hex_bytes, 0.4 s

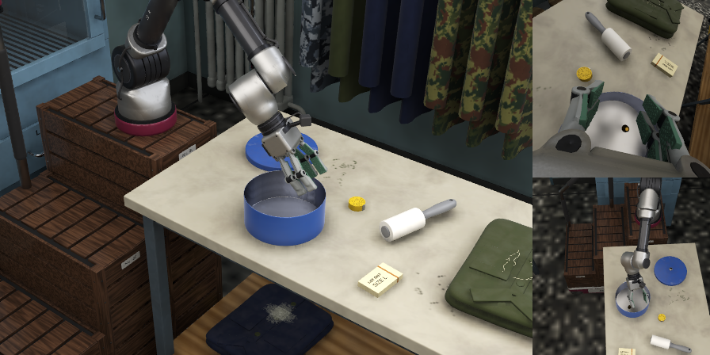R 105 1060 1562, 57 79 -23, -37 0 -93, 66. Camera 1194, 0 56 83, 100 0 0

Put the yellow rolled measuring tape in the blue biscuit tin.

96242DA4C8887E0768696
